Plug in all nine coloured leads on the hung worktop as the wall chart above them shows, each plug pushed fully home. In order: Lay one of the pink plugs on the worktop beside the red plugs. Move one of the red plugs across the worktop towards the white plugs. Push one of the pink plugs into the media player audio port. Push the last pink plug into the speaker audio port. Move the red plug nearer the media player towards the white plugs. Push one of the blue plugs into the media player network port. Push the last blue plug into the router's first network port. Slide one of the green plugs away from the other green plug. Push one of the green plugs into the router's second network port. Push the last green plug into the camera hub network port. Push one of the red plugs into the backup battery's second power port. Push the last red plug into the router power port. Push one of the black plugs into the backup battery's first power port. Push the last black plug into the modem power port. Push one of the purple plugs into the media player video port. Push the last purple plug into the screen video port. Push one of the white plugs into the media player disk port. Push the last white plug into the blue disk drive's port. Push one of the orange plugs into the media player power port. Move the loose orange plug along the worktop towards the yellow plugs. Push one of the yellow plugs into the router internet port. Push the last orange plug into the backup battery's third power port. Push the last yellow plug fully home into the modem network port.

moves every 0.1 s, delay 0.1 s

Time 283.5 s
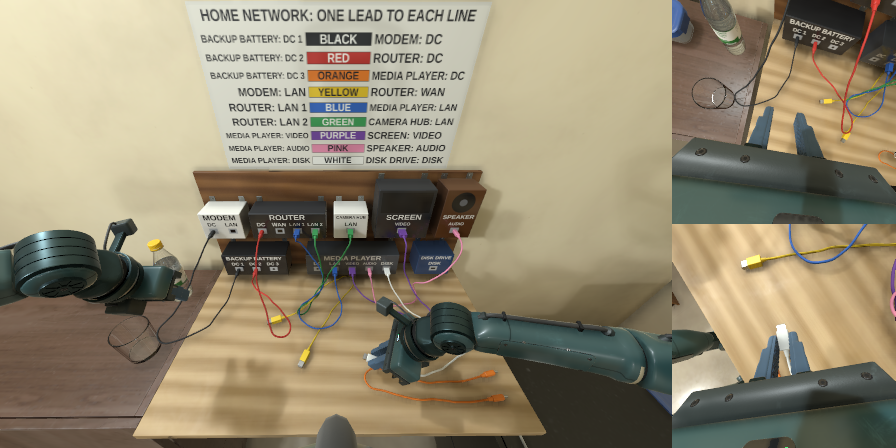C535 R522635313454587520540500592015e615572277 L421596325499587549600500501030e368541245 E500534

R534497522500519500500
R534497522500519500500
R534496522500519500500
R534496521500519500500
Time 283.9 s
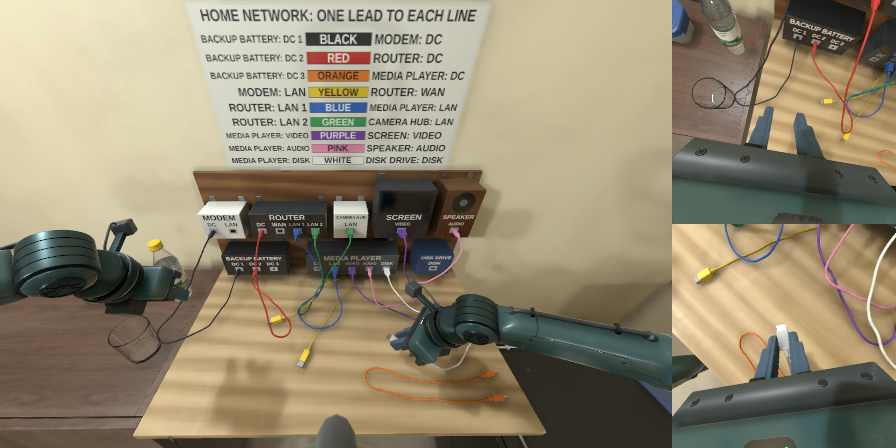C535 R537634323461586532563500577015e621569270 L421597325499587549600500501030e368541245 E500534

R534497521500519500500e508491491
R535497521501519499500
R534496521501518499500
R535496520500519500500
